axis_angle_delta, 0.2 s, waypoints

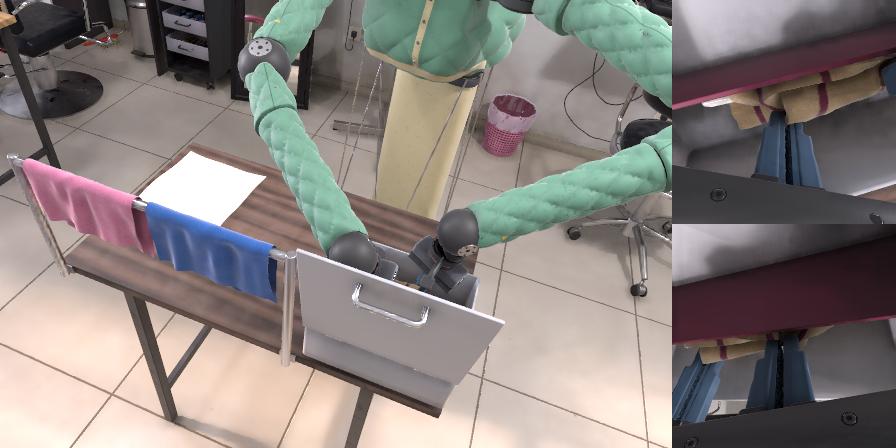R 680 318 847, -61 4 -80, 15 -97 -17, 3. L 630 396 833, -5 -19 -98, -14 -97 20, 2. Camera 1330 587 1653, -62 -38 -69, -60 80 10

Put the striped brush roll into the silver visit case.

right position: -0.2 0.2 0.0; rotation: 0.14 -0.98 0.12 4.1; gripper: 0.5
left position: -0.3 0.7 0.8; rotation: -0.30 -0.28 -0.91 6.6; gripper: 0.3
